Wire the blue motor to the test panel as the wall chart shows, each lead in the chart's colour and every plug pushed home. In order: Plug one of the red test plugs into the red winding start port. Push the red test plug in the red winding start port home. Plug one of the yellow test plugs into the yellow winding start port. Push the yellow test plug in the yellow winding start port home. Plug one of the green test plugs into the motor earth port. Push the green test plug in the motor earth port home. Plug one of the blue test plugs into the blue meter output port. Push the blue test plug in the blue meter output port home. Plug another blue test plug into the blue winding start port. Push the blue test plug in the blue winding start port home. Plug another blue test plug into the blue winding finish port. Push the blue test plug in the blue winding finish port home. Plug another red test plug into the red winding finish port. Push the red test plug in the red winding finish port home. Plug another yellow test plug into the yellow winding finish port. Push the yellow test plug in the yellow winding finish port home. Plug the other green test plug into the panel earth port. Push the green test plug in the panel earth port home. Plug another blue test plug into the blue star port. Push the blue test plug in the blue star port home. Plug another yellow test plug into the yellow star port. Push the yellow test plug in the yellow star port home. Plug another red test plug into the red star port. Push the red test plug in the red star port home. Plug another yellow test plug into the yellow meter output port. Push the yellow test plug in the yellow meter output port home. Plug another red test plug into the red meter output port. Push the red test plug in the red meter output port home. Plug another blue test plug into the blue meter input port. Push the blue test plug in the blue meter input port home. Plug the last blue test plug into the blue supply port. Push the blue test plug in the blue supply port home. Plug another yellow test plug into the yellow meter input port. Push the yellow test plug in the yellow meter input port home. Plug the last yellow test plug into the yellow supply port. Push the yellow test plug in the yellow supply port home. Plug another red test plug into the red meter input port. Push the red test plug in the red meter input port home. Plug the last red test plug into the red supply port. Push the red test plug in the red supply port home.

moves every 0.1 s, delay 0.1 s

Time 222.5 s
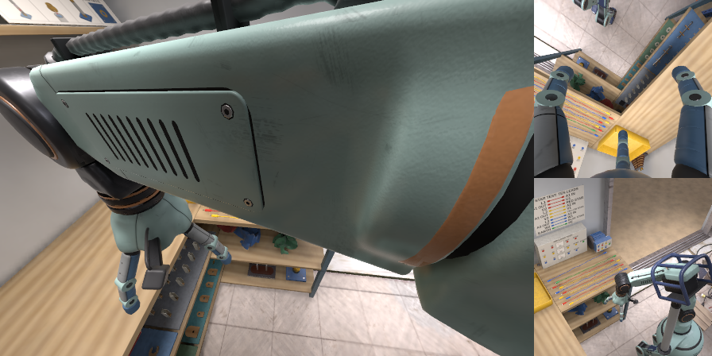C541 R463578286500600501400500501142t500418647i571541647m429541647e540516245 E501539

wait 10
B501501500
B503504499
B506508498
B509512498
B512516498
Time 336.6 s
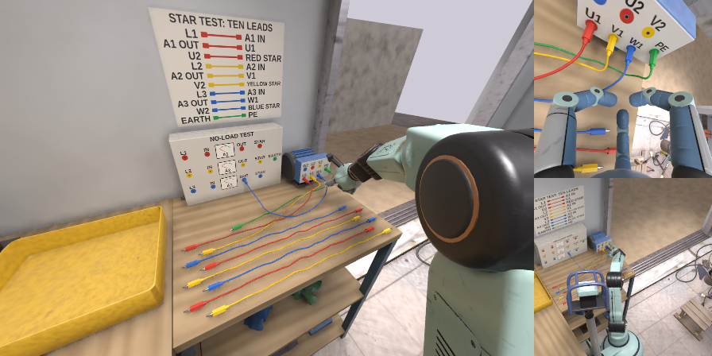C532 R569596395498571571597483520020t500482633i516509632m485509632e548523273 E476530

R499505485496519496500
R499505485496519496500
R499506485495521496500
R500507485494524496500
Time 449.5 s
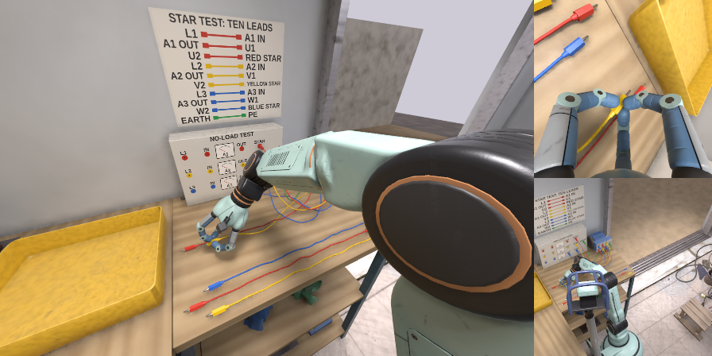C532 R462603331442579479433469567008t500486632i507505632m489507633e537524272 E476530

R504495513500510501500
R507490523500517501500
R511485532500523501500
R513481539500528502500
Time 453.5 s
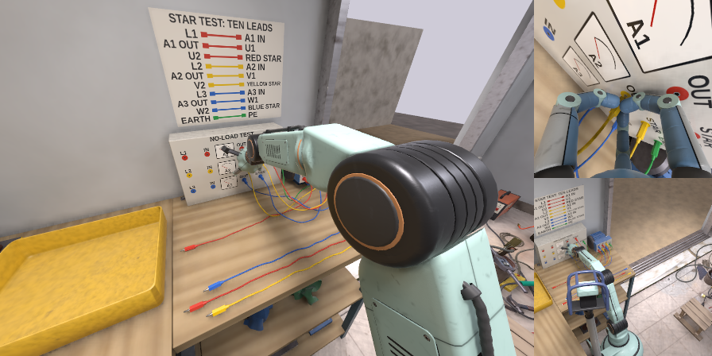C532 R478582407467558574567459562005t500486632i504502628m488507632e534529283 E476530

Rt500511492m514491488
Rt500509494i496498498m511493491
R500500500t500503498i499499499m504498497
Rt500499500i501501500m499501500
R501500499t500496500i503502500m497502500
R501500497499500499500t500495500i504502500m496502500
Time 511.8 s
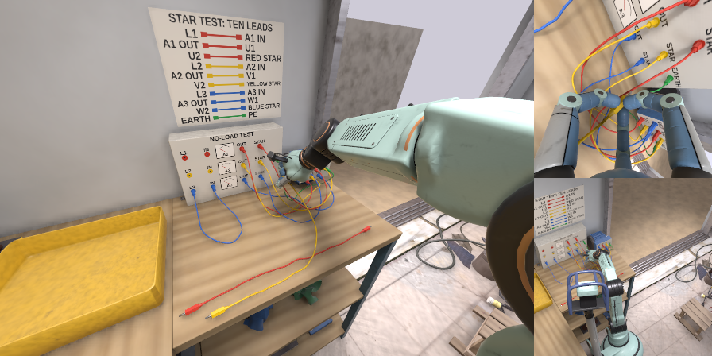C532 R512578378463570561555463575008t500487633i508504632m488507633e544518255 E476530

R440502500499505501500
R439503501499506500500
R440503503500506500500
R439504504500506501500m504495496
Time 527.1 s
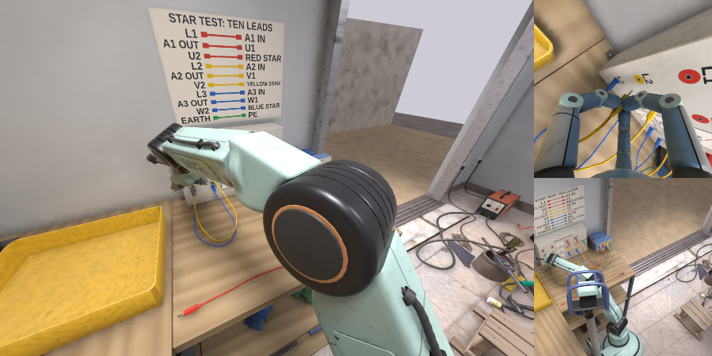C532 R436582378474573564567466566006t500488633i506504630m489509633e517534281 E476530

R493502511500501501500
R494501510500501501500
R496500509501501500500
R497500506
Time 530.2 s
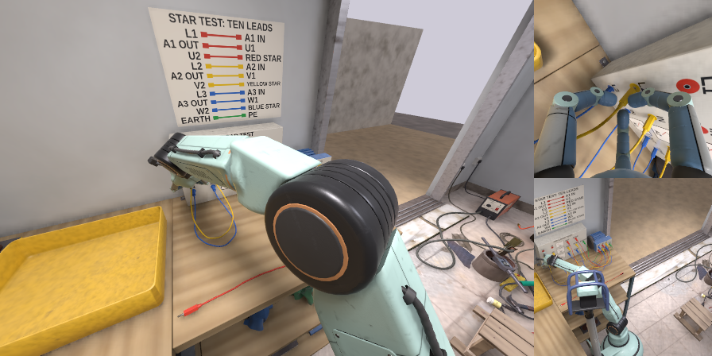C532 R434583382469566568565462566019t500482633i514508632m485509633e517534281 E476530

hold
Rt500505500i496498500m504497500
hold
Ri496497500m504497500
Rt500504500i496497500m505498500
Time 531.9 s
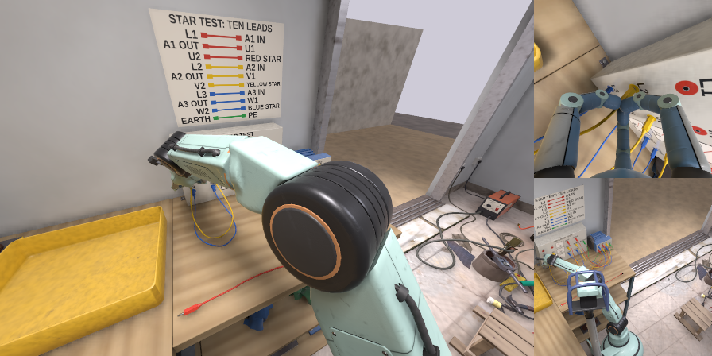C532 R433583383469567568565462566001t500489632i504502628m491506633e516535283 E476530

Rt500509495
hold
R496502507
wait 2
R497502506
R498502504t500506496i498499498m509495493
R499502502t500499499i505504502m501500497
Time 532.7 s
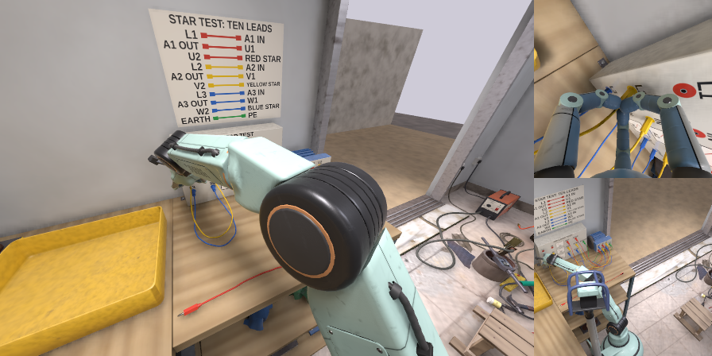C532 R433583384469567568565462566002t500489631i504502628m491506633e516536283 E476530

R500502499t500494501i511507504m495503500
R501501496t500493502i511507505m494503501
R503499494t500494502i511507506m493503502
R505496492t500498501m497502501
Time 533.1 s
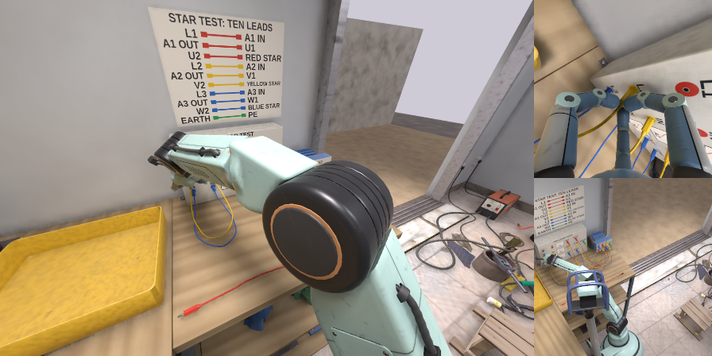C532 R433583382469566568565462566012t500484632i511506630m488507632e517535282 E476530

R507492489500502500500i502501501
R515490488499506500500
R525490488498511499500i499499499
R537493489498517499500
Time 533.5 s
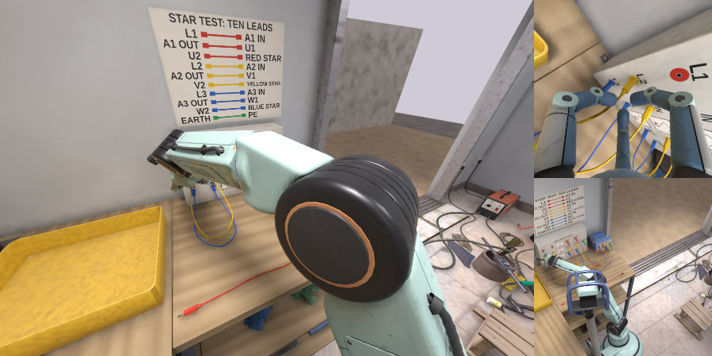C532 R437580378472567569567463564020t500482633i516510634m485509633e521531278 E476530

R546497490498520499500
R554501491498520499500
R557505491497518499500
R558507490497517499500
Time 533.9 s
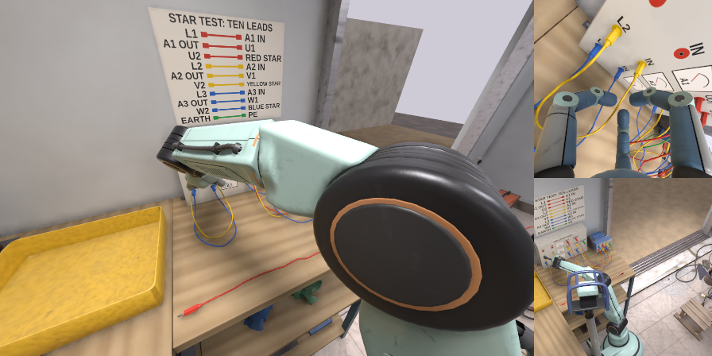C532 R457579374491569572582464545020t500482633i516509633m485509633e528526272 E476530

R558508491498516499500
R558508491498515500500
R559509491498515500500
R558509490498514500500
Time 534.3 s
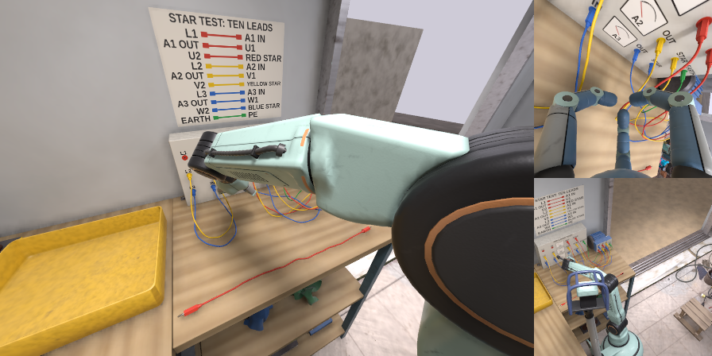C532 R483582370507571570590465526020t500482633i516509633m485509633e538521265 E476530

R557510490498514500500
R558510491498514500500
R557510491498513499500
R557511491498513499500
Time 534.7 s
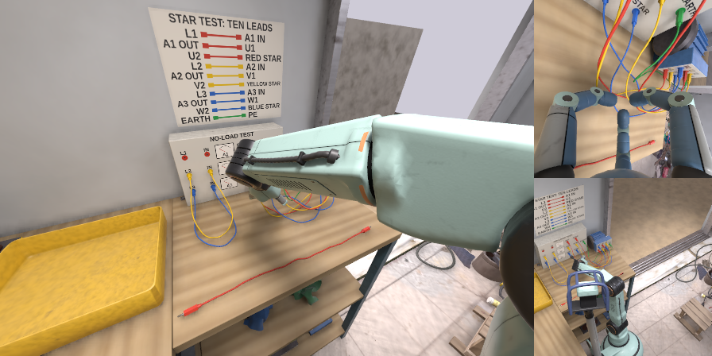C532 R508586366520572566594466508020t500482633i516509633m485509633e545518257 E476530

R557511490498513500500
R557511491498514501500
R557512491498514500500
R556513491498515500500
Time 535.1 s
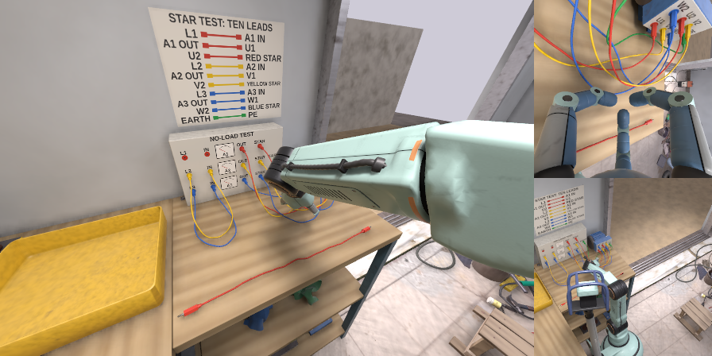C532 R534591361532574559594467490020t500482633i516509633m485509633e548517250 E476530

R556512491499515500500
R557513490499517501500
R556514490498518501500
R553514492498520501500
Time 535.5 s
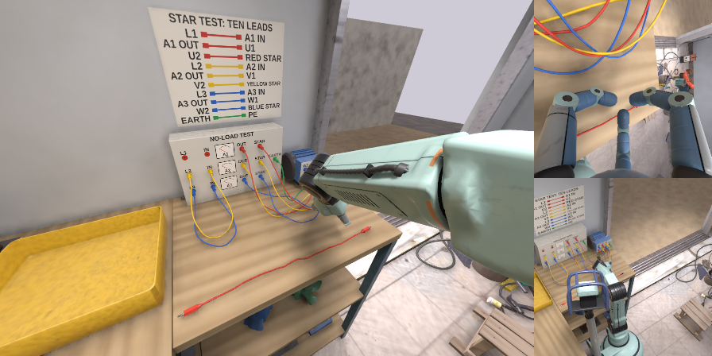C532 R559597357543576549590468470020t500482633i516509633m485509633e546516247 E476530

R546513493498520501500
R534510495499517501500m500499500
R522507497499512500500
R511504498499507500500
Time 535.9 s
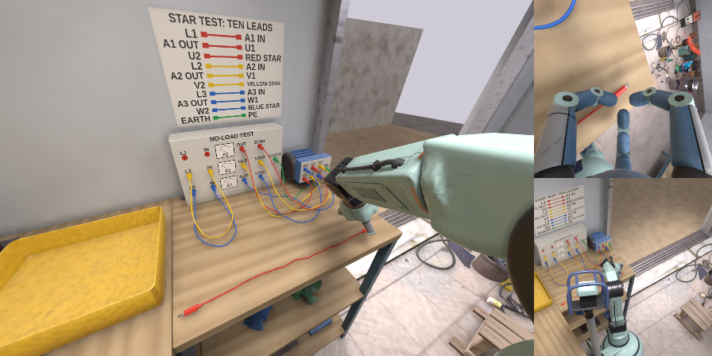C532 R579602353552578534579470447020t500482633i516509633m485509633e544517253 E476530

hold
hold
hold
R503506502
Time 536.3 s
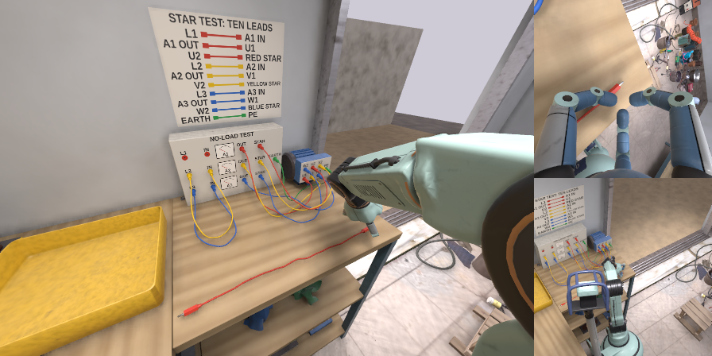C532 R582603353554579530576469443020t500482633i516509633m485508633e544518255 E476530

R505512504
R507518506
R508521506
R507520504
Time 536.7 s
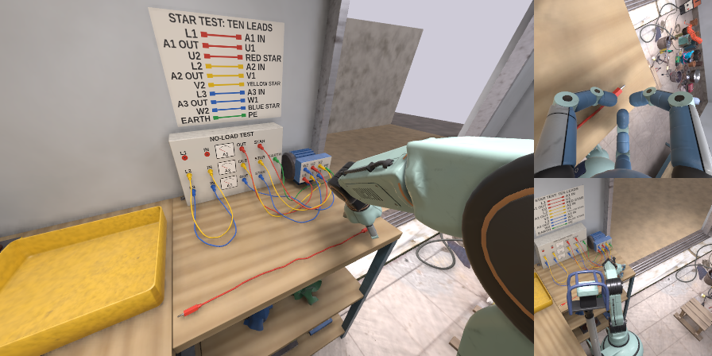C532 R584608354554579530576469443020t500482633i516509633m485508633e544518258 E476530

R504515502
R501510501
R500507500
hold
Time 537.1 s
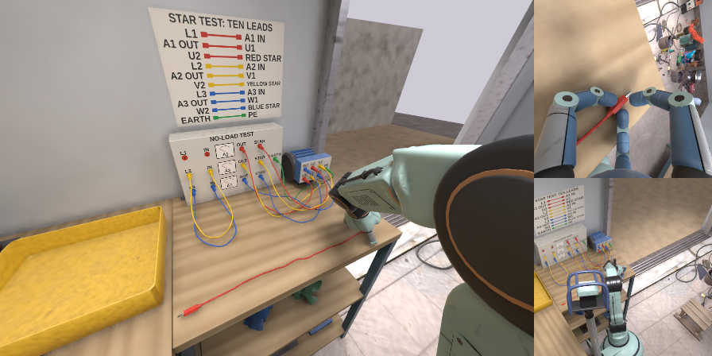C532 R586614355554579530576469443019t500483633i516509633m485509633e544520263 E476530

R501504500t500499500
R501504500
R501504500500500499500t500498501
Rm498499500
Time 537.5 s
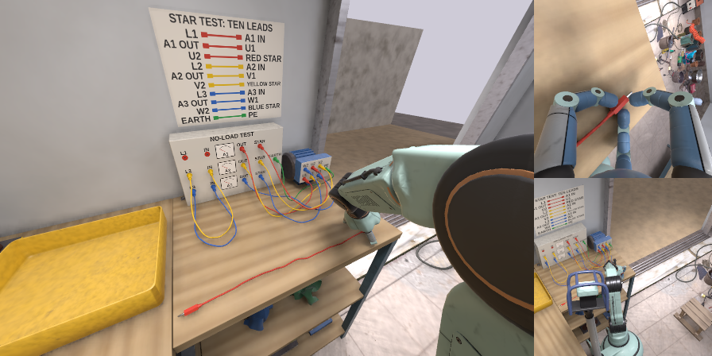C532 R586615356554579530576470443018t500483632i516509633m486509632e544520263 E476530

hold
Rt500504501i495497500m503497500
hold
hold
Rt500504500i495497499m503497500
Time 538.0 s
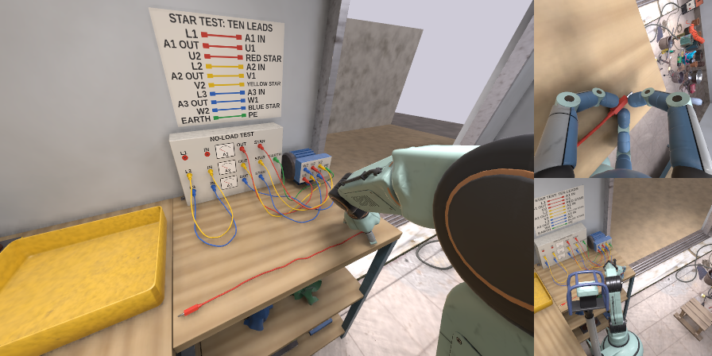C532 R585615356554579530576470443013t500486632i513507633m488508632e544520263 E476530

Rt500499500i495497500m499499500
hold
Ri498499500
Rt500503499i498499498m503497498
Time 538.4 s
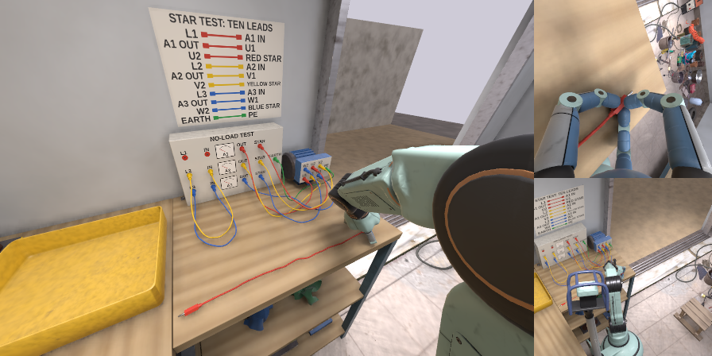C532 R585615356554579530576470443009t500487633i509505633m489508633e544520263 E476530

Rt500505498i496498497m505496497
R501500500
R500495500
R498484498i499499500
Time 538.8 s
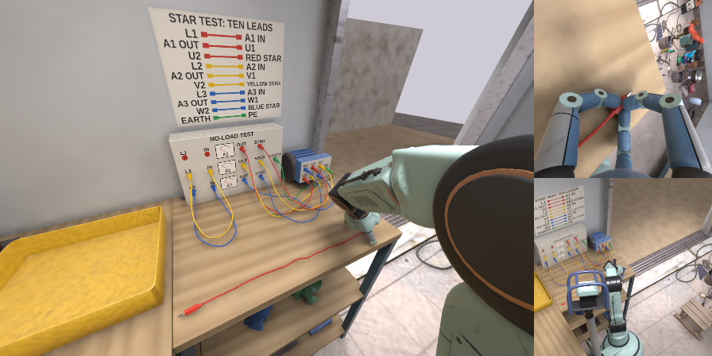C532 R586615355554578530576469443007t500487633i506504631m489509633e544520263 E476530

R495475497t500503498i501501501m503496497
R494475496i502501502
R494480497m503495497
R497488499
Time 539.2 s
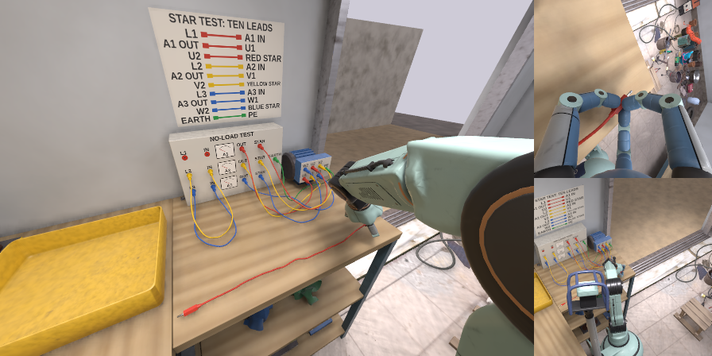C532 R584605354554578530576469443007t500487633i507504631m489509633e544518258 E476530

hold
hold
hold
R496496504500495500500
R492492510500489499500
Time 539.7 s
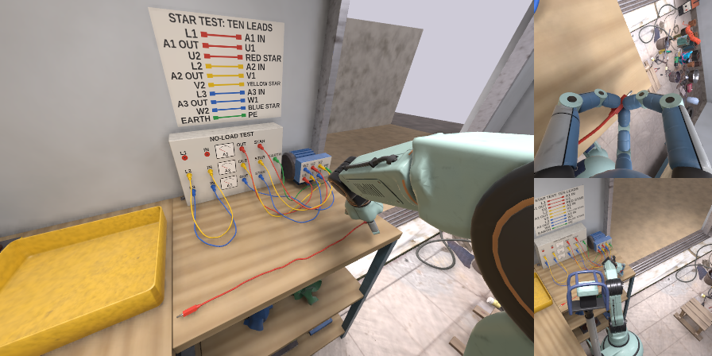C532 R583603354555578530576469443008t500487633i507504632m489508633e544518256 E476530

R486486517501481499500
R480482523502474499500
R475479525502470499500
R472478525502468499500t500504497i499500500m504495496
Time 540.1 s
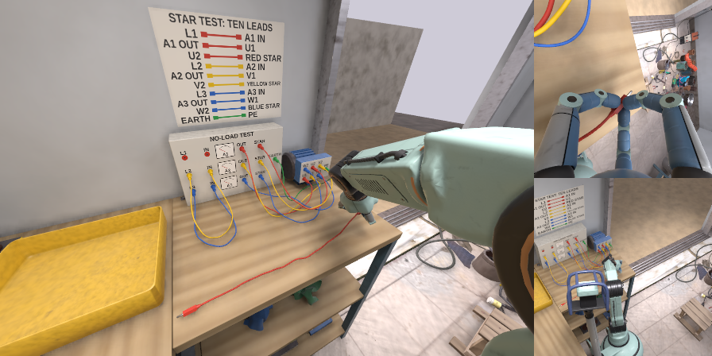C532 R577597361546577544588468465008t500487633i508504632m489508633e544517253 E476530

R468478522502467499500m505494496
R465478519502467500500
R461479517503467500500i499499499
R459480515503467500500
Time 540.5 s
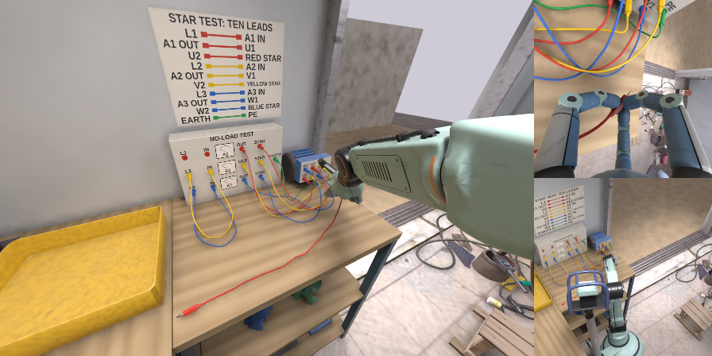C532 R562588371521575562594467509008t500487633i507504632m489508633e543517249 E476530

R454480513503468501500
R450480512502471501500
R446480510502474501500
R444482507502477502500
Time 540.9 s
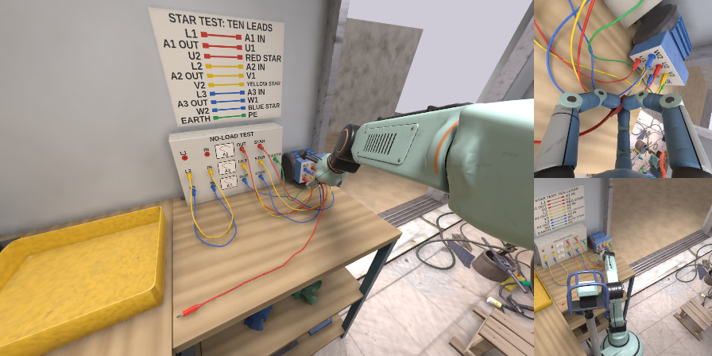C532 R542579377491573568580465548007t500487633i507504631m489508633e543517250 E476530

R441483505501480502500i500500501m505494495
R441484503501484502500
R440485501501488501500
R438486500500491501500
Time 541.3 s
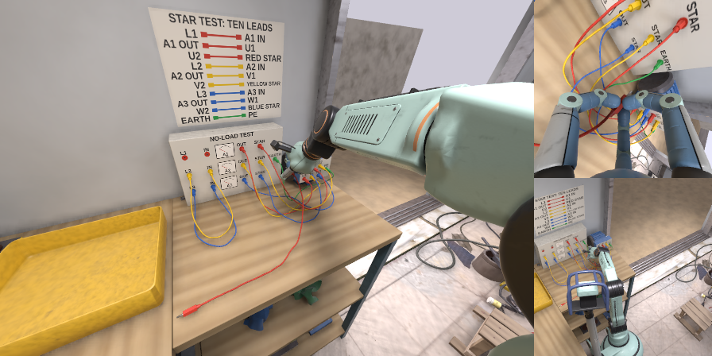C532 R517571380471571564563464569007t500487633i507504632m489508633e544518254 E476530

R439488499
R438490499500500501500
R437491499500504501500m504495495
R439493500500506501500m504495496
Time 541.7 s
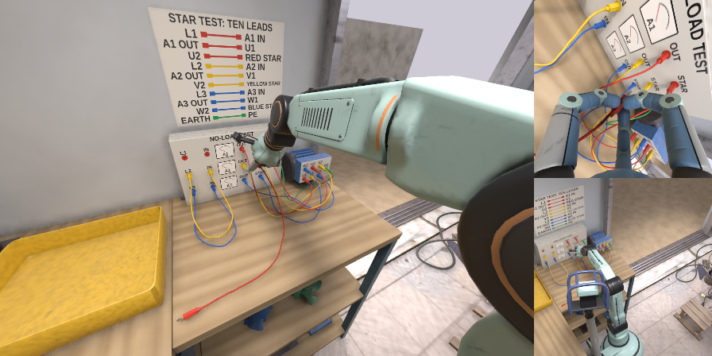C532 R490566379467571562559464573007t500487633i507504632m489508633e543519260 E476530

R439496503500507501500t500503498
R442498507500507500500
R451501511500505500500
R461504514500503501500t500504497
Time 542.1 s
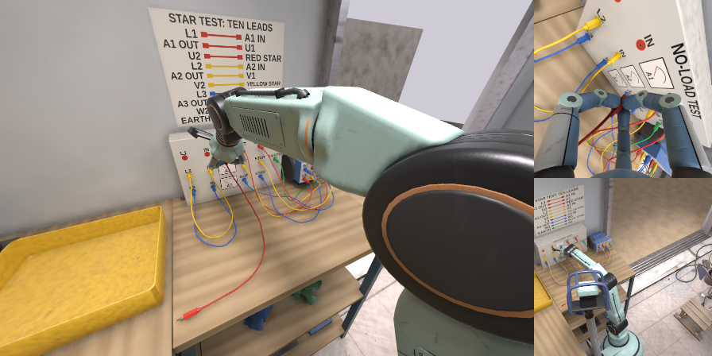C532 R464564381474572564566465566007t500487633i507504632m489508633e534524272 E476530

R477503513
R489502510
R496501505
Rt500503498m503495497
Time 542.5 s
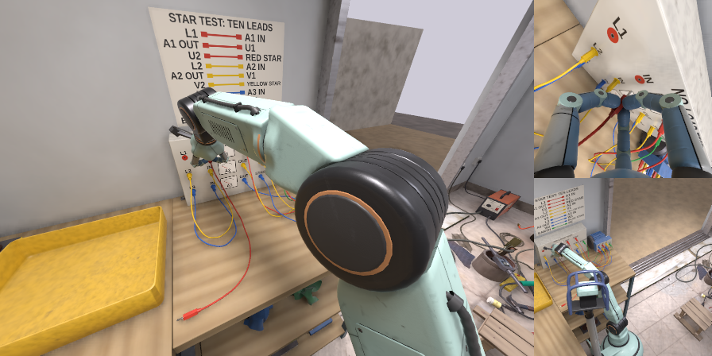C532 R452565386475572565568465565007t500487633i507504632m489508633e524531280 E476530

hold
hold
R498500505501499500500
R496500510
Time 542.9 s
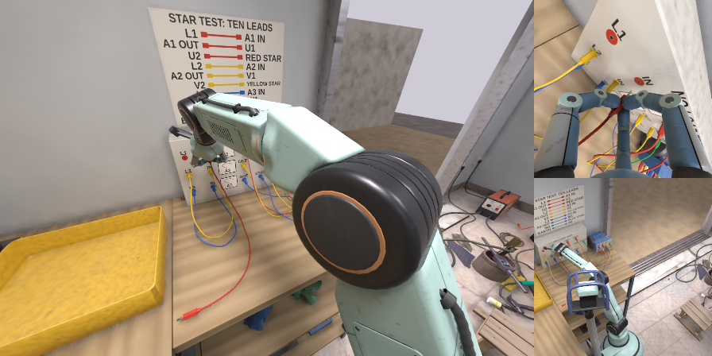C532 R452565387475572565568465565007t500487633i507504632m488508633e524531280 E476530

R496500512501499500500
R496500510501499501500
R497500508
R498499506
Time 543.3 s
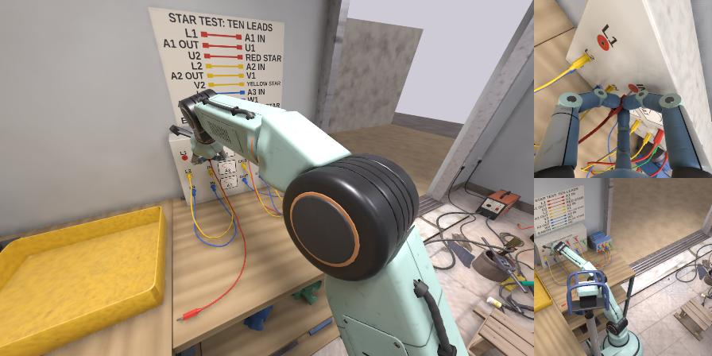C532 R450565391473571566567465565007t500487633i507504632m488508633e522534283 E476530

R498500503
hold
Rt500504497m504496496
Rm505496496
